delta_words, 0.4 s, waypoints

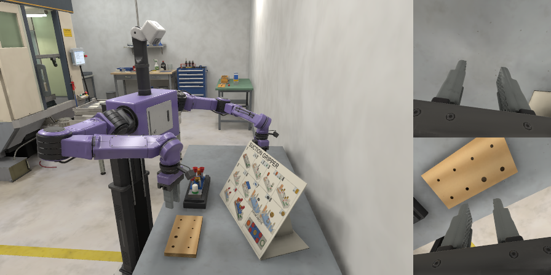R -131 527 807, 0 100 0, -42 0 -91, 33. L 277 600 1307, -1 100 0, 19 0 -98, 46. Base. Camera 689, -1 34 94, 100 2 0

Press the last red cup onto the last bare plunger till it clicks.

R right 0 L right 115 down 37 away 100 ccw 9 tipright 1 B500500500
